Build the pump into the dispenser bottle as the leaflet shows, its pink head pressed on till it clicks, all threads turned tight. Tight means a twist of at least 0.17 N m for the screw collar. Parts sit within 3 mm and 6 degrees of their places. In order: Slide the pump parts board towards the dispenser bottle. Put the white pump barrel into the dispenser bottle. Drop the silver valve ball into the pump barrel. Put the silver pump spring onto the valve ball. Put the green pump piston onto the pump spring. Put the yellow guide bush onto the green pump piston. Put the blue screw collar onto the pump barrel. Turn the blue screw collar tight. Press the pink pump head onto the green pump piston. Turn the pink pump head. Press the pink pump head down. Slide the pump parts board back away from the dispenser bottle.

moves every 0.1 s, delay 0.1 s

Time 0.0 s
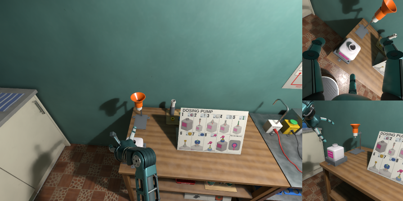C542 R470660346491570571599497516148t500416653i573542653m427542653e501652251 E519542

hold
B500500497
B500500488
B500500474
R501500500 B500500460
B500500449
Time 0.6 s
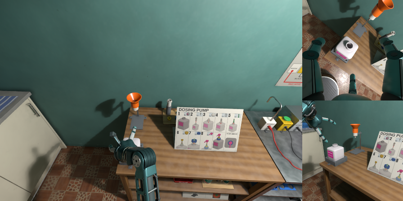C542 R471660346491570571599497516148t500416653i573542653m427542653e501652251 E519542

B500500440
R501500500 B500500431
B500500425
B500500420
B500500418
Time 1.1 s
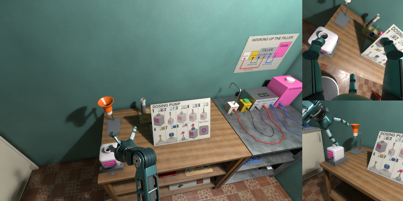C542 R471660346491570571599497516148t500416653i573542653m427542653e501652251 E519542

R501499500 B500500419
B500500421
B500500426
B500500432
R499500500 B500500441
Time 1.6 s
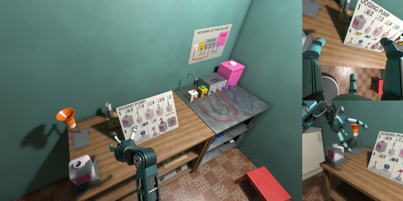C542 R471660346490570571599498516148t500416653i573542653m427542653e501652251 E519542

B500500451
B500500463
R499500500 B500500476
hold
R498500500 B505500504
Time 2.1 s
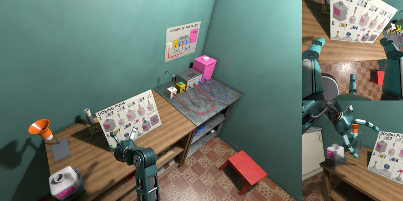C542 R471660346490570571599498516148t500416653i573542653m427542653e501652251 E519542

B513500519
B525501535
B535502549
R500502504 B544502560
B550503567
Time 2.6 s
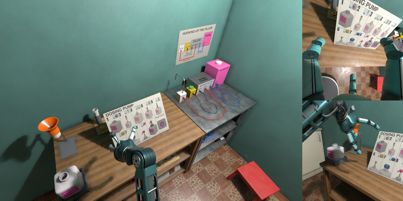C542 R470659347491569571599497516148t500416653i573542653m427542653e501652250 E519542

R499501501 B554504575
B557504579
B557504578
B555504574
B551504569
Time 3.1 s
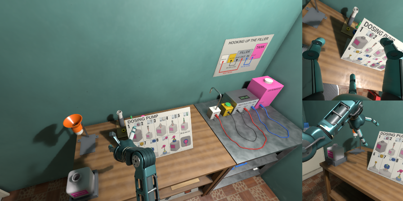C542 R470660346491570571599497516148t500416653i573542653m427542653e501652248 E519542

B545503559
B536502548
B526501535
B516501521
R501498497 B506501510
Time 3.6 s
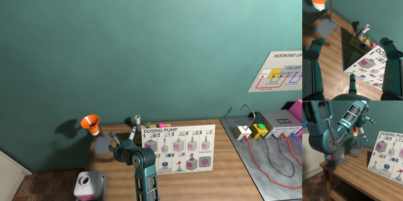C542 R470660346491570571599497516148t500416653i573542653m427542653e501652249 E519542

B500501511
R501499498 B499501524
R499500499 B500501541
R498501501 B500501554
B500501564
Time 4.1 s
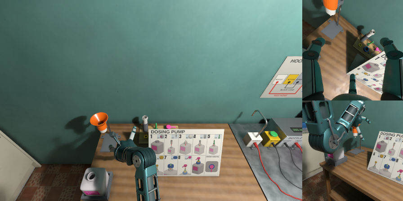C542 R470660346490570571599497516148t500416653i573542653m427542653e502652251 E519542

B500501572
R499499499 B500501577
B499501579
B499501579
B500501576
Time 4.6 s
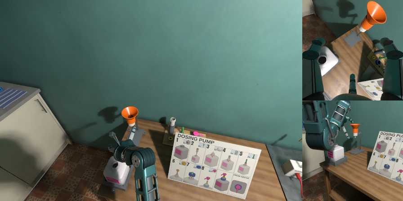C542 R470660346491570571599497516148t500416653i573542653m427542653e502652251 E519542

B500501569
B500501559
R501500500 B499501548
B499501535
B499501520
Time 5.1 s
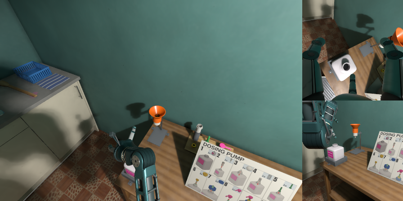C542 R470660346491570571599497516148t500416653i573542653m427542653e502652251 E519542

R501500500
R502500501
hold
R501500500
hold
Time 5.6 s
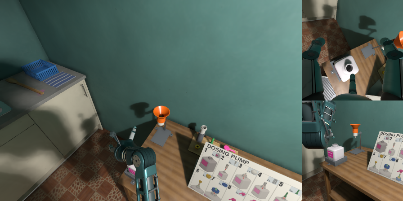C542 R470660346491570571599497516148t500416653i573542653m427542653e501652251 E519542

hold
hold
hold
B500500500 E496506
E483526
E467550
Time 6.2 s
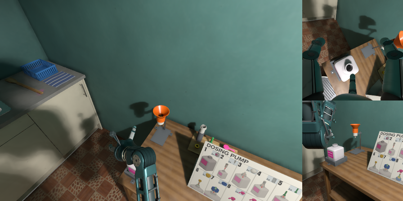C543 R470660346490570571599497516148t500416653i573542653m427542653e501652251 E518543

E457565
E462558
hold
hold
hold
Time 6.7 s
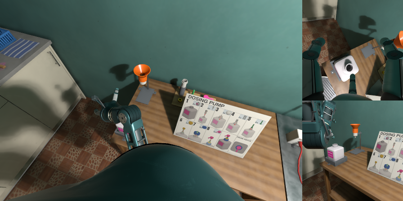C558 R450655343478570568595497533148t500416653i573542653m427542653e498647255 E509557

hold
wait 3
R508499503499504502500t500505500i495497500m505497500
R516498505497508504500t500511500i491495500m509495500
R524497508496512507500t500511500i490494500m510494500
R529497510495515508500t500509500i491495500m509495500
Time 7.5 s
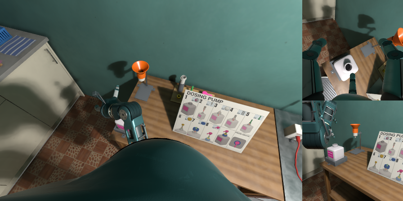C558 R453654344479570568596501528140t500422653i567539653m433539653e498646255 E508558

R531497511495517508500t500506500i491495500m509495500
R531497511495517508500t500505500i491495500m509495500
R530497512495517509500t500505500i491495500m509495500
R530497512495517509500t500507500i491495500m509495500
R530497512495517508500t500508500i491495500m510495500
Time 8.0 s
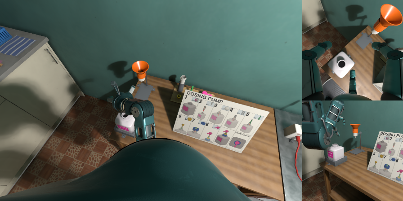C558 R468652349487574566599517500110t500434653i553531653m447531653e500647254 E508558

R529498513495517508500t500508500i490494500m510494500
R528498513495517508500t500508500i490494500m510494500
R528499513495517509500t500508500i491495500m509495500
R527499513495517509500t500508500i495497500m505497500
R527498514495517509500t500509500i497498500m503498500
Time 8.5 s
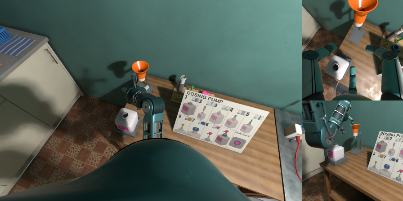C558 R483652355495579562590530469079t500446653i539523653m461523653e501646258 E508558

R526498514495516508500t500503500
R526499514495516508500t500507499i488493497m512493497
R525500514495517508500t500502500i499499500m501500500
R526500515495517508500t500502500i501500500m499500500
R530500519496517505500t500503500i505503501m495503501
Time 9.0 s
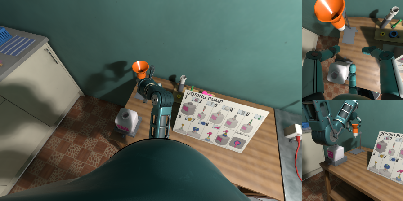C558 R497651362499584555572539442060t500456652i531518652m469518652e503645264 E508558

R537501525497518502500
R542503530497518500500
R544504533497518498500
R543505536498519497500
R542506538498519496500
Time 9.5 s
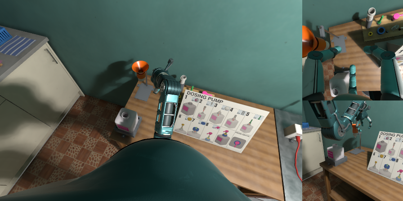C558 R516652375511587548548537421065t500459652i535520653m465520653e507641277 E508558

R541507539498518496500
R540508540498517497500
R539509541499517497500
R538509541499516497500
R535508538499515497500
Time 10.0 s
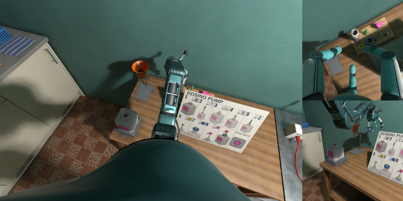C558 R538656395529588538522532408065t500459652i535520653m465520653e512630295 E508558

R532507534499513497500
R525509527499510498500
R518511519500508499500
R509511510
R503508504
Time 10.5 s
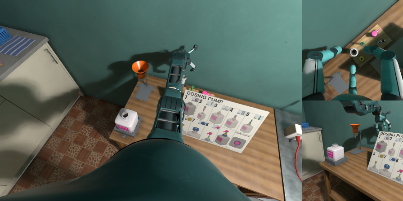C558 R553661410539588528503529404065t500459652i535520653m465520653e516612312 E508558

R500505501500500499500
hold
hold
R500500500
hold
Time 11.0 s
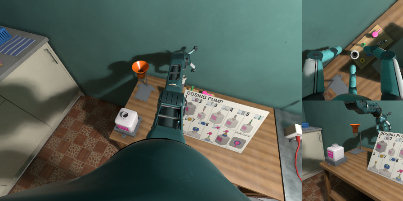C558 R554663411540587528502529404065t500459652i535520653m465520653e516609314 E508558

hold
R501500498
R501500496501499499500
hold
hold
hold
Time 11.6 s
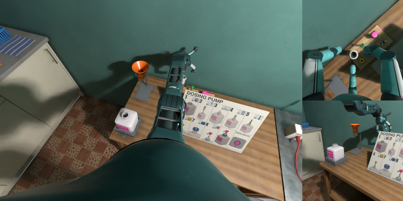C558 R554663410540587529503530405065t500459652i535520653m465520653e516612313 E508558

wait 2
R500503500e500503500
R500509500e500509500
R500517500e500517500
R500523500e500522500
R500528500e500522501
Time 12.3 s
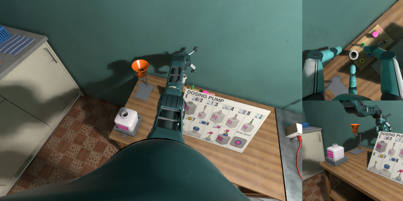C558 R554664410540587529503530405065t500459652i535520653m465520653e516612313 E508558

R500527500e500521501
R500523500e500521501
R500521500e500522500
R500522500e500522500
R500522500e500522500
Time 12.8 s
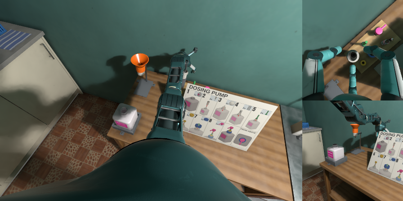C558 R554665410540587529503530405065t500459652i535520653m465520653e516611313 E508558

R500521500e500522500
R500520500e500522500
R500521500e500522500
R500522500e500522500
R500522500e500522500
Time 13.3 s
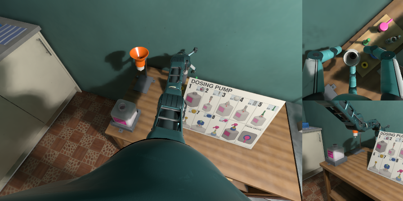C558 R554665410540587529503530405065t500459652i535520653m465520653e516611313 E508558

R500520500e500522500
R500516500e500523499
R500509500e500516499
hold
hold
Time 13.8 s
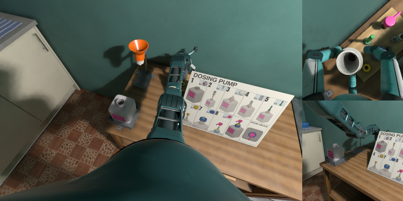C558 R554664410540587529503530405065t500459652i535520653m465520653e516612313 E508558

hold
hold
hold
Rt500505500i496497500m504497500
hold
Rt500505500i496497500m504497500
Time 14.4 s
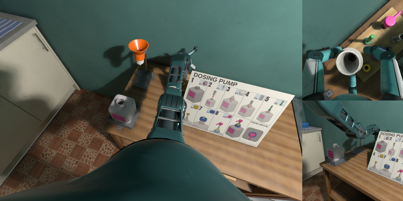C558 R554663410540587529503530405061t500461652i534519653m466519653e516612313 E508558

Rt500505500i496497500m504497500
Rt500505500i496497500m504497500
Rt500505500i496497500m504497500
Rt500505500i496497500m504497500
Rt500505500i496497500m501499500
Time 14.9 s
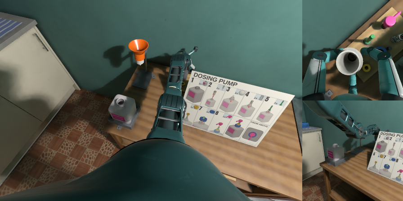C558 R554663410540587529503530405046t500469652i527516653m472516653e516612313 E508558

Rt500505500i496497500
Rt500500499i496497500
Rt500499500i496497500
Rt500505499i496498499m505497499
Rt500513496i489494495m513492495
Rt500518493i482490490m520488491
hold
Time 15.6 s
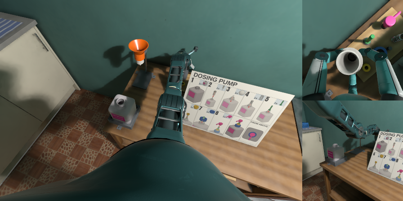C558 R554663410540587529503530405039t500473653i522513652m474515652e516612313 E508558

hold
R494499500500499500500t500517493i481489490m521488491
R487498501500498500500t500518492i480488489m522487490
R477496503501497500500
R472494504501496501500m521487490
R468492505501495502500
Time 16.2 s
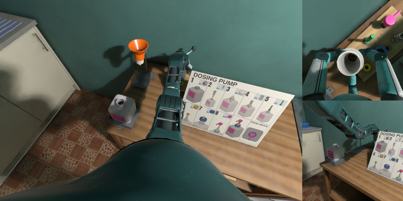C558 R549663410539587529505530405037t500474652i522512652m474515652e514613312 E508558

R469491504501495502500
R468493504501494502500
R469495503501494501500
R471497502500495500500
R476498500500495500500
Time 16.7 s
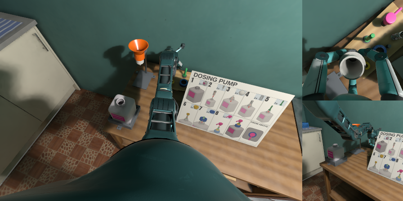C558 R533660413532588534513532406036t500474652i522513652m475514652e509616311 E508558

R482499499500496500500
R487499499500497500500
Rt500517493i479487488
hold
R500499499
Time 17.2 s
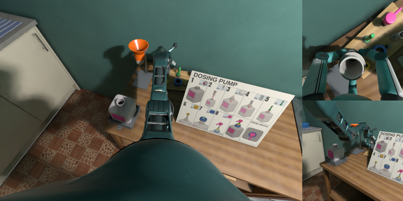C558 R525660413530588536518531407036t500474652i522513652m475514652e505617310 E508558

hold
hold
R492499497500497499500
R484499494500494499500i479487488m519488491
R476499488500491499500i479486488m519488491
R475498483501488499500i479486488m519488491
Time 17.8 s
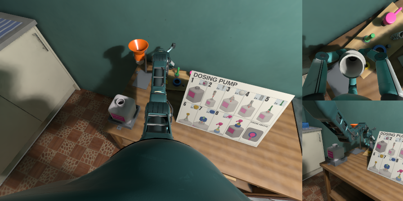C558 R522660412529588537522531408036t500474652i522513652m475514652e504619308 E508558

R476499477500485500500i479486488m519488491
R480499473500483500500i479486488m519488491
R485499471500482500500i479486488m519488491
R488499470500481499500i479486488m519488491
R490499470500481499500i479486488m519488491
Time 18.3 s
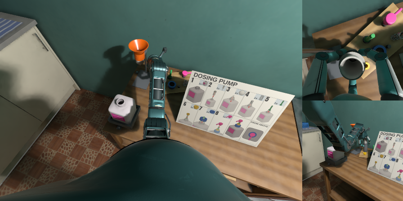C558 R510660401519588544545532417036t500474652i522513652m475514652e504630296 E508558

R492499471500480500500i479486488m519488491
R494500472499480500500i479486488m519488491
R495499472500480500500i479486488m519488491
R496499472500480500500i479486488m519488491
R497499472500480500500i479486488m519488491
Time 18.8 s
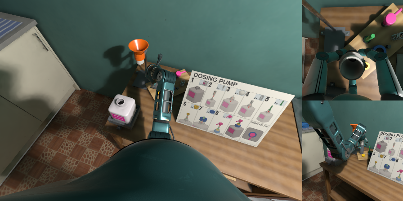C558 R505660386503588547570532436036t500474652i522513652m475514652e507637286 E508558

R498500471500480499500i479486488m519488491
R498502470500480499500i479485488m519488491
R498505470501480498500i479485487m519488491
R497507469503481497500i480485487m519488491
R498507468503483498500i479485487m519488491
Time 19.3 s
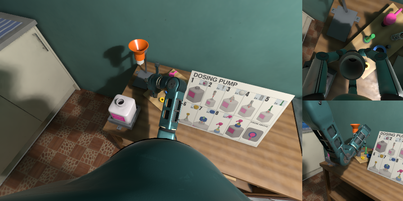C558 R503661371488588547588531464036t500474652i522513652m475514652e510640278 E508558

R499505466501485499500i479485487m519488491
R500503466500487499500i479485487m518488492
R499502466500489500500i479485487m518488492
R497502466501491500500i480485487m518488492
R495501466501493501500i480485487m518488492
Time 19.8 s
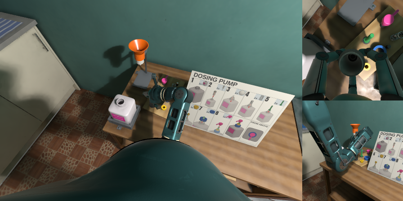C558 R502663355479587544595529489037t500473652i522513652m476514651e510643270 E508558

R492501466501495501500i480484487m518488492
R491500467501497501500i480484487m518488492
R489500468i480484487m518488492
R488500469i480484487m518488493
R488500470i480484487m518488493
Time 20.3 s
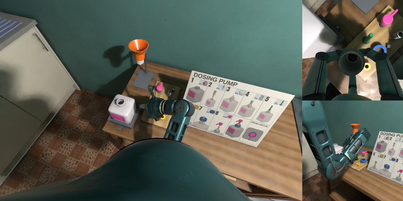C558 R498663338475587542596529497037t500473652i522513652m476514651e506646258 E508558

R489500473i480484487m518488493
R491500478i480484487m518488493
R493500484i480483487m518488493
R496500491i480483487m518488493
Ri480483487m518488493
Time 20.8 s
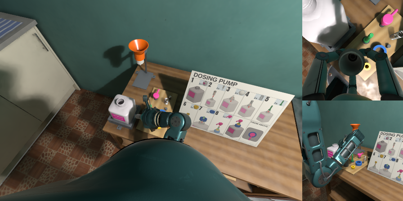C558 R493663325475587542596529497037t500473652i522513652m476514651e501647246 E508558

Ri480483487m517488493
Ri480483487m517488493
Ri480483487m517488493
R499500500i480483487m517488493 B500500499
R498500501i480483487m517488493 B499500497
R498500502501500501500i480483487m517488493 B498500494
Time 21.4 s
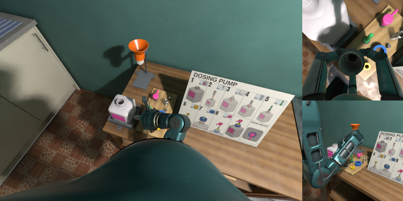C558 R493663325475587542596529497037t500473652i522513652m475514651e501647245 E508558

R498500503i480483487m517488493 B496500492
R498500504501500501500i480482486m517488493 B495500489
R497500504501499501500i480482486m517488493 B495500487
R496500505i480482486m516488493 B494500485
R494500507501498501500i480482486m516488493 B493500484
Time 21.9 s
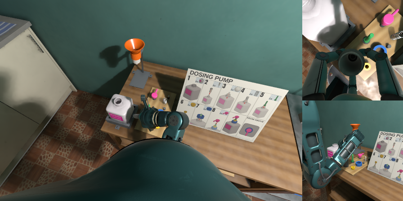C558 R491663327474587541596529498037t500473652i522513652m476514651e502647247 E508558

R493500507501498501500i480482486m516488493 B492500482
R491500507502497501500i480482486m516488493 B492500480
R490500507502497501500i480482486m516488493 B491500479
R490500508501497500500i480482486m516488493 B491500478
R489500508501496500500i480482486m516488493 B490500477
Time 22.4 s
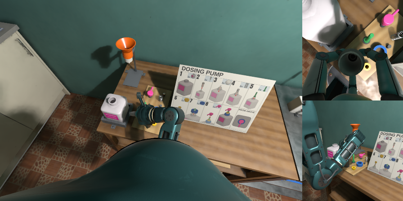C558 R486663330472587540596529503037t500473652i522513652m476514651e502647251 E508558

R487500509501496501500t501519492i480482486m516488494 B490500475
R486500509502496501500i480482486m516488494 B490500475
R486500508502496501500i480482486m515489494 B490500474
R485500508501495501500i480482486m515488494 B489500474
R485500508501495501500t501518492i480482486m515489494 B489500474
